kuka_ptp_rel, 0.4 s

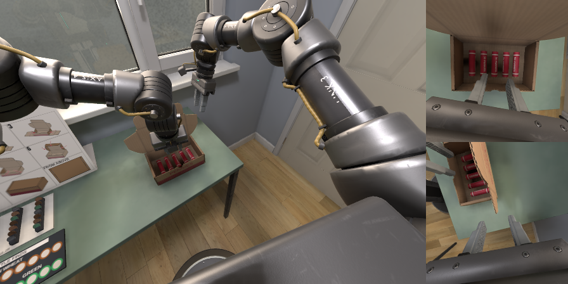R joints 113 6 -137 54 -54 57 -134, 663 -147 1005, -10 25 -96, 98 22 -4, 44. L joints 109 -2 -111 98 -68 -1 12, 527 -4 929, 28 -1 -96, 4 -100 2, 36. Torso joints 691. Base. Camera 125 -26 1385, 64 -21 -74, -32 -95 0

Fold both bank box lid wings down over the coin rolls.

L: PTP_REL {A1 3.14, A2 18.69, A3 0.87, A4 13.93, A5 3.53, A6 2.07, A7 -21.62}
L: GRIP(44.3)
